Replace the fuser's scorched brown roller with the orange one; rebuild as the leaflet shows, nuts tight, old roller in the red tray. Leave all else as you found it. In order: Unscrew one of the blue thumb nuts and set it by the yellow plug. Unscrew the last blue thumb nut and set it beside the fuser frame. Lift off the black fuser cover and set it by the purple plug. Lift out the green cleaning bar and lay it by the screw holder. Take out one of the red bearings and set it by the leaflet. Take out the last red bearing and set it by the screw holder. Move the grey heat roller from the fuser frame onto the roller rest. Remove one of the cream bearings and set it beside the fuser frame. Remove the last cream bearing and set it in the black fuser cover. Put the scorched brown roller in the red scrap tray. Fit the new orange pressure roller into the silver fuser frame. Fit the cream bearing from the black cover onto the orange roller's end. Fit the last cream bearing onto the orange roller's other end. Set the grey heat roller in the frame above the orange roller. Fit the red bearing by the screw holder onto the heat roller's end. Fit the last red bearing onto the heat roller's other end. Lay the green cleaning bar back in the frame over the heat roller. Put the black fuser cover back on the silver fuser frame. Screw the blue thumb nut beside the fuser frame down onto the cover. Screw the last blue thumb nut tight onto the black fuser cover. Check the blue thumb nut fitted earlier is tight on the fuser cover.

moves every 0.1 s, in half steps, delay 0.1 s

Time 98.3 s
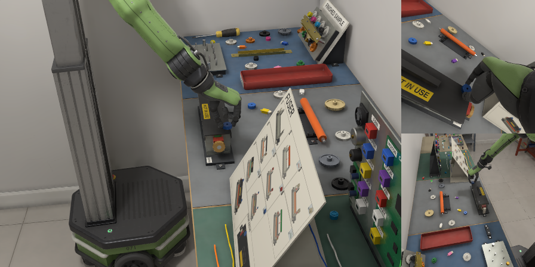C532 R507687558500600500600500508008t512531624i517565626m506543570r490541562e438585572

Rt499519496i503481495
Rt501520496i501482494
Ri500482494
Rt505519496i499482494
Rt497502500i503498500
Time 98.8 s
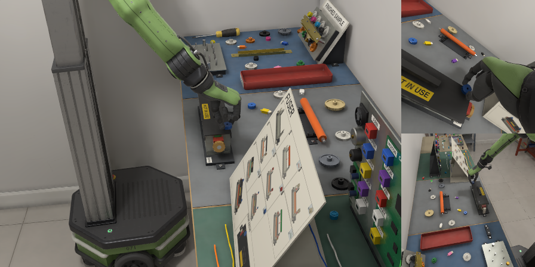C532 R507687558500600500600500507002t503535624i526560626m506543570r490541562e438585572

Rt496498500i504502500
Ri503504500
Rt501495500i499505500
Rt508493500i492507500
Rt513492500i486507500
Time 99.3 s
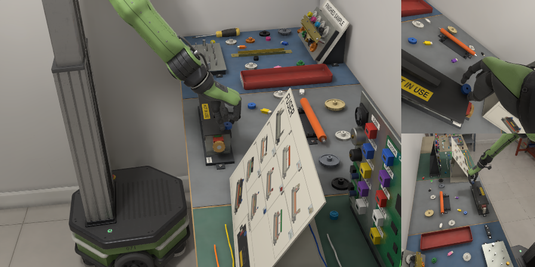C532 R507687558500600500600500507006t501532624i530563626m506543570r490541562e438585572

Rt513494500i487505500
Rt509502499i493497499
Rt504511498i498488498
Rt502518496i501482496
Rt498516496i502482496
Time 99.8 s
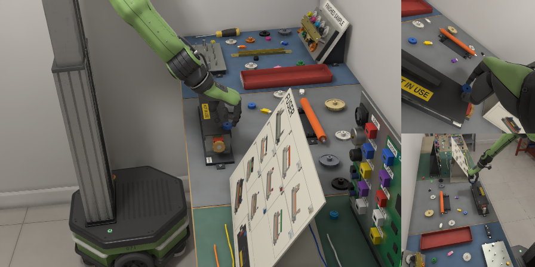C532 R507687558500600500600500508009t515530624i515566625m506543570r490541562e438585572

Rt498516496i503483495
Rt498516496i504482495
Rt498517495i504482494
Rt499518495i504482494
Rt500519495i503482494
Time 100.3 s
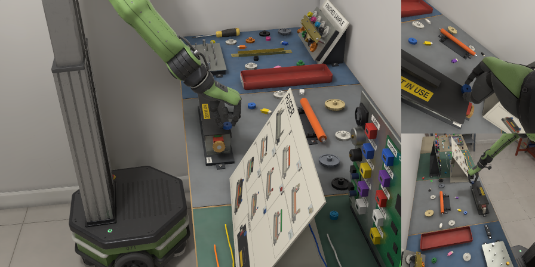C532 R507687558500600500600500507008t510531624i519564626m506543570r490541562e438585572

Rt501520496i502482494
Ri500482494
Rt504519497i499482495
Rt497502500i503498500
Rt496499500i503501500
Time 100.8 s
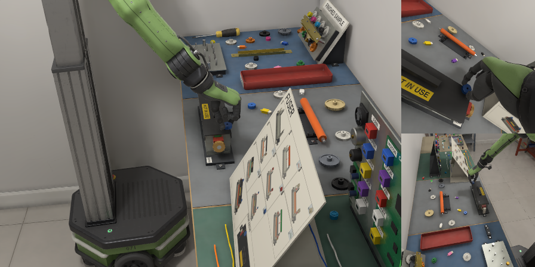C532 R507687558500600500600500507001t503536624i528559626m506543570r490541562e438585572

Rt496498500i504503500
Rt499496500i501504500
Rt505494500i495506500
Rt512492500i488507500
Rt514494500i486506500
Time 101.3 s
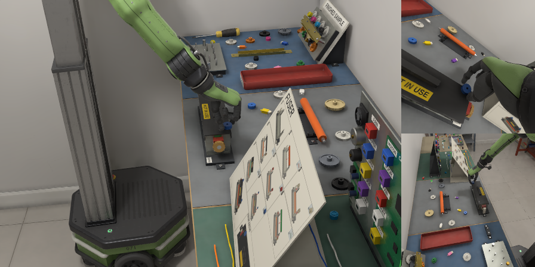C532 R507687558500600500600500507008t502531624i527565626m506543570r490541562e438585572

Rt511499500i490501500
Rt506508498i496492498
Rt503516496i500484496
Rt502518495i502481495
Rt498516496
Rt497516496i503482495
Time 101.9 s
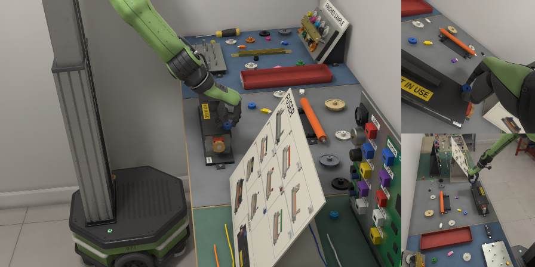C532 R507687558500600500600500508008t515531624i515565625m506543570r490541562e438585572

Ri504482495
Rt498518495i505482494
Rt499519495
Ri503481494
Rt501520496
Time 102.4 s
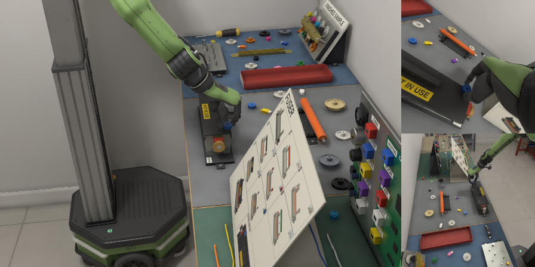C532 R507687558500600500600500507007t509532624i520564626m506543570r490541562e438585572

Ri501481495
Rt504519497i498482495
Rt497501500i504499500
Rt496498500i504503500
Rt497496500i503504500
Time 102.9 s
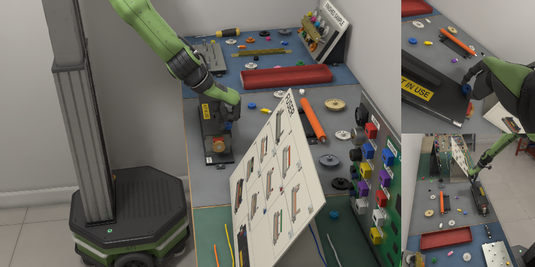C532 R507687558500600500600500507000t501536624i528559626m506543570r490541562e438585572

Rt502494500i498506500
Rt510492500i491507500
Rt514493500i486507500
Rt513497500i488503500
Rt507504499i493496499
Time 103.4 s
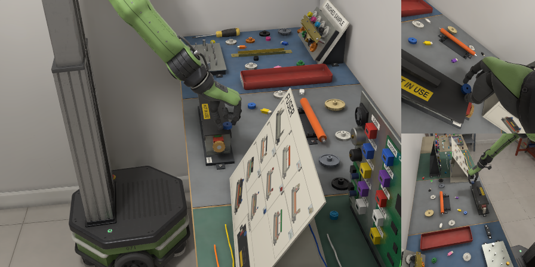C532 R507687558500600500600500507012t508528624i522568626m506543570r490541562e438585572

Rt504513497i499487497
Rt502518496i502482496
Rt498516496i502482495
Ri503482495
Rt498516495
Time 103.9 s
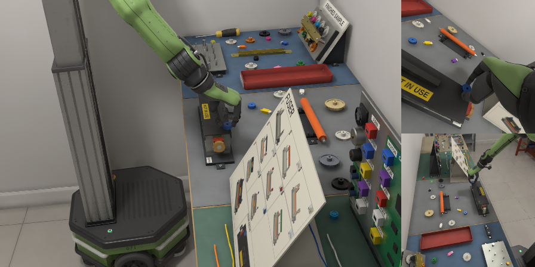C532 R507687558500600500600500508008t515531624i515565626m506543570r490541562e438585572

Rt498517495i504482494
Rt499518495i504482494
Rt499519496i504481494
Rt501520496
Ri500481494
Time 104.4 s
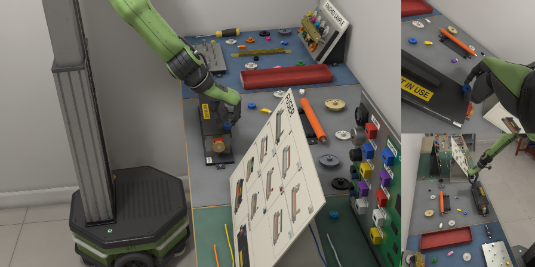C532 R507687558500600500600500507006t507532624i522563626m506543570r490541562e438585572

Rt504519496
Rt497502500i503498500
Rt496499500i505501500
Rt496498500i504502500
Rt500496500i500504500
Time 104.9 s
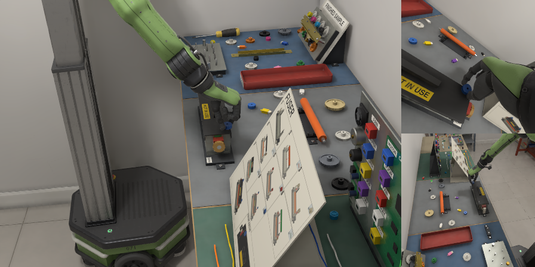C532 R507687558500600500600500507002t501535624i528560626m506543570r490541562e438585572

Rt507493500i494507500
Rt513492500i488507500
Rt514494500i487505500
Rt510500499i491499499
Rt505510498i496490498
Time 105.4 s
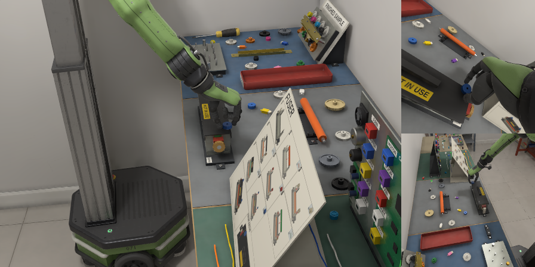C532 R507687558500600500600500508014t511527624i519568626m506543570r490541562e438585572

Rt503517496i501483496
Rt498517496i503482496
Ri503482495
Rt497516496
Rt498517495i503482494
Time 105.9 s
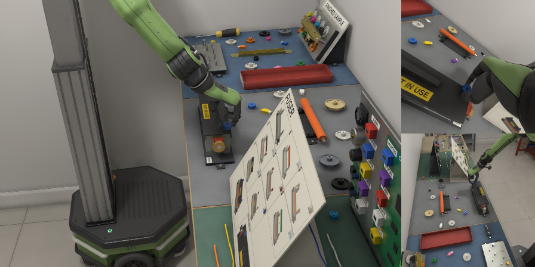C532 R507687558500600500600500508008t514531624i516565626m506543570r490541562e438585572

Rt499518495i504482494
Rt499519495i504482494
Rt500520496i503482495
Ri501481494
Rt503519497
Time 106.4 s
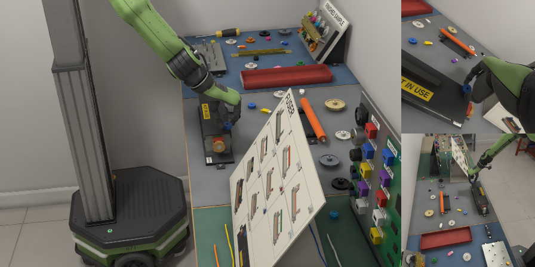C532 R507687558500600500600500507005t507533624i523563626m506543570r490541562e438585572

Rt497503500i503497500
Rt497500500i504500500
Rt496498500i505502500
Rt498497500i502503500
Rt504494500i496506500
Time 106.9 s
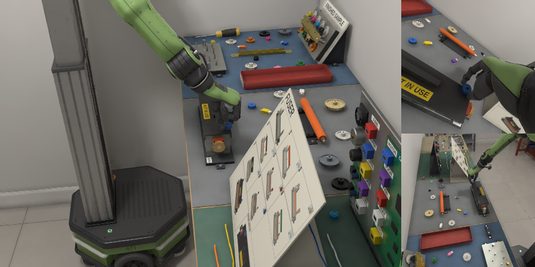C532 R507687558500600500600500507002t500535624i530561626m506543570r490541562e438585572

Rt511492500i490507500
Rt514493500i486506500
Rt512497500i489502500
Rt507506499i494494499
Rt503515497i499485497
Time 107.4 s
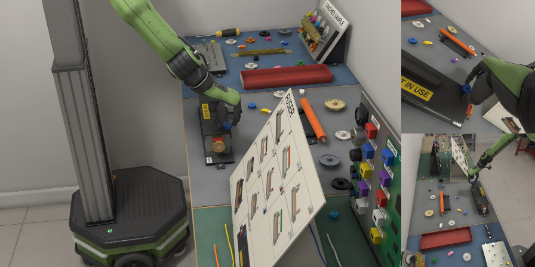C532 R507687558500600500600500508015t513526624i517569626m506543570r490541562e438585572

Rt502519495i502481495
Rt498516495i503482495
hold
Rt498516495i504482494
Rt498517495i504482494
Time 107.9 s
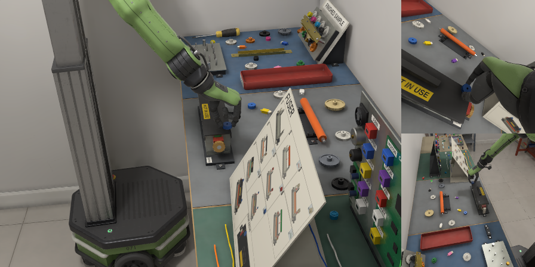C532 R507687558500600500600500508008t514531624i516565626m506543570r490541562e438585572

Rt498518495i504482494
Rt499519496i503481495
Rt501520496
Rt503520497i500482495
Ri498482494
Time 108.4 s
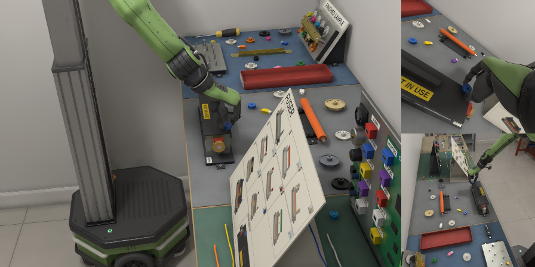C532 R507687558500600500600500507004t505533624i524562626m506543570r490541562e438585572

Rt497502500i503499500
Rt496498500i504502500
Ri503503500
Rt501495500i499505500
Rt508493500i493507500
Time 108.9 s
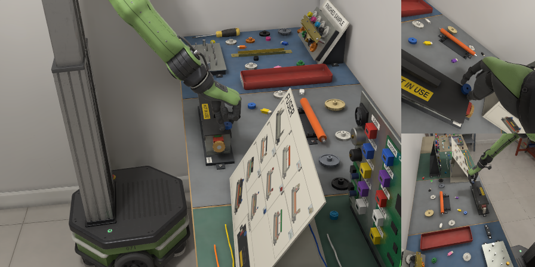C532 R507687558500600500600500507003t500534624i530561626m506543570r490541562e438585572

Rt513492500i487507500
Rt513494500i487505500
Rt509502499i492497499
Rt505512497i498488497
Rt502518496i501482496
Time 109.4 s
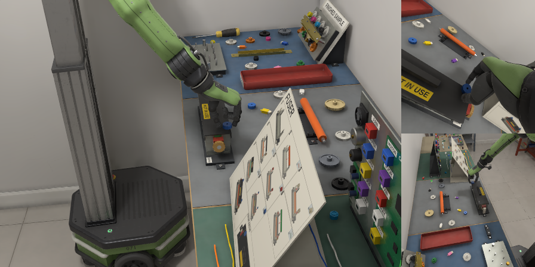C532 R507687558500600500600500508015t514526624i516569626m506543570r490541562e438585572

Rt498516496i502482495
Rt498516496
Rt498516496i504482495
Rt498517495
Rt498518495i504482494
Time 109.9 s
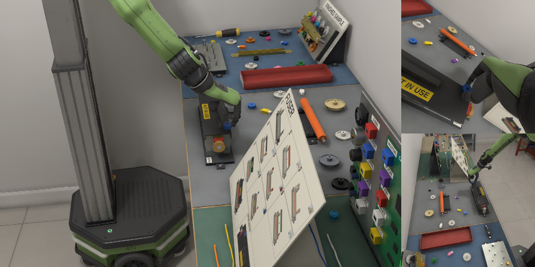C532 R507687558500600500600500508008t513531624i516565626m506543570r490541562e438585572

Rt499519495i503482494
Rt500520496i503481494
hold
Rt503520496i499482494
Rt497502500i502498500
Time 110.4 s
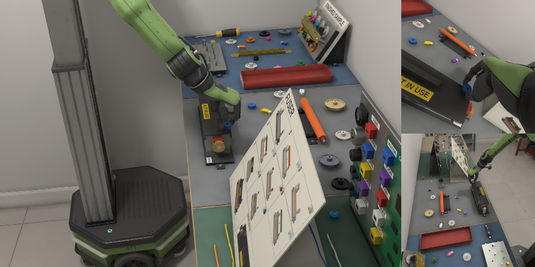C532 R507687558500600500600500507003t504534624i525561626m506543570r490541562e438585572

Rt496499500i504501500
Rt496498500i505502500
Rt499497500i501504500
Rt505494500i495506500
Rt512492500i488507500
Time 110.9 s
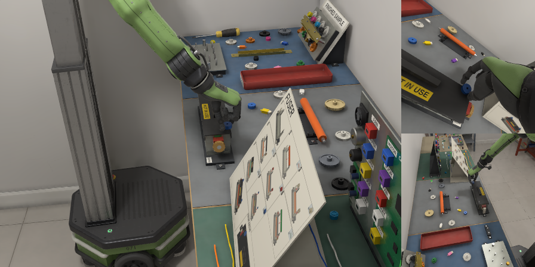C532 R507687558500600500600500507004t499534624i531562626m506543570r490541562e438585572

Rt514493500i486506500
Rt511499500i490501500
Rt506508498i496492498
Rt503516496i501483496
Rt502518495i502481495
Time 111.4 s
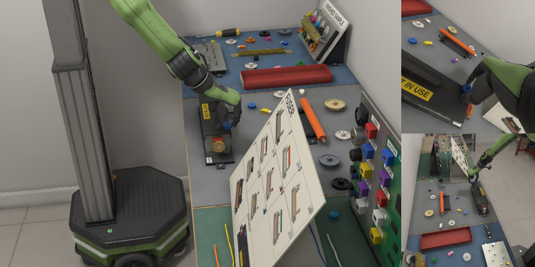C532 R507687558500600500600500508012t515529624i515567626m506543570r490541562e438585572

Rt498516496
Ri503483495
Rt497517496i504482495
Rt498518495i505482494
hold
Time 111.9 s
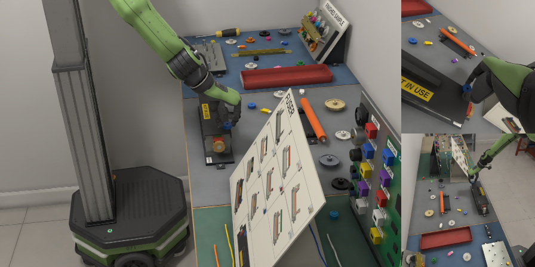C532 R507687558500600500600500507008t510531624i518565626m506543570r490541562e438585572

Rt500519495i503481494
Rt502520496
Ri500481495
Rt505519497
Rt497501500i504499500
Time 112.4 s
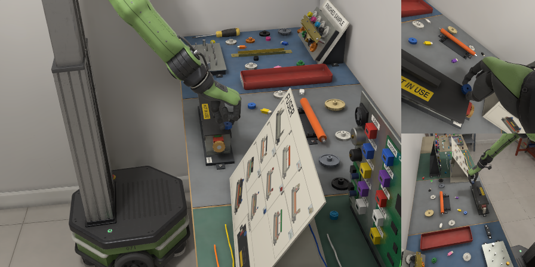C532 R507687558500600500600500507002t503535624i526560626m506543570r490541562e438585572

Rt495498500i505502500
Rt497497500i503503500
Rt502495500i498506500
Rt510493500i491507500
Rt515493500i487507500
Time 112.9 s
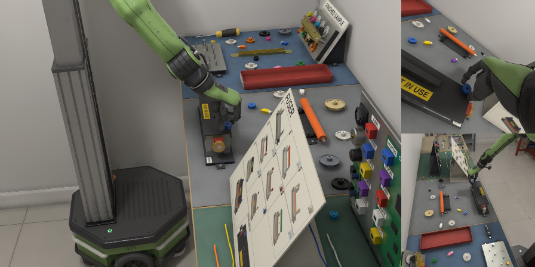C532 R507687558500600500600500507007t501532624i529564626m506543570r490541562e438585572

Rt512496500i488503500
Rt507503499i493495499
Rt504513497i499486497
Rt503518495i502482495
Rt498516496i503482495
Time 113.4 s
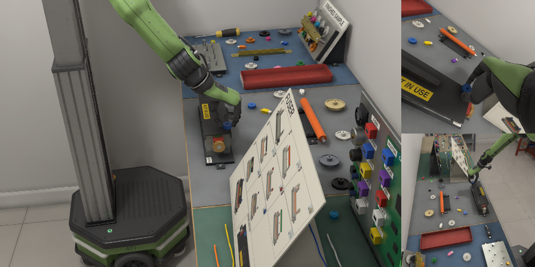C532 R507687558500600500600500508009t515530624i515566626m506543570r490541562e438585572

Rt498516496
Rt497516496i503482495
Rt498517495i503482494
Rt499518495i504482494
Rt500519495i504482494
